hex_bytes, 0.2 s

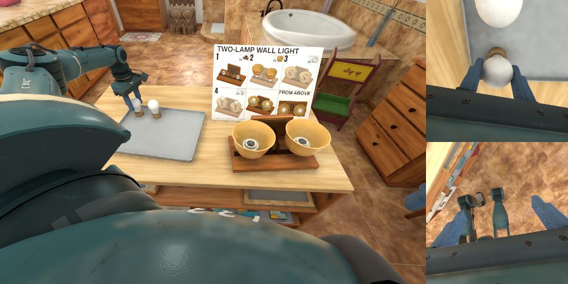R 333 234 58, 0 100 0, 79 0 -61, 110. L -341 455 617, 0 100 0, -36 0 -93, 45. Base. Head 38 49. Camera 518, 0 75 66, 100 0 0

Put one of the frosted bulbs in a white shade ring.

8008008008008008000007FF8037BC800800800A40800800800800800
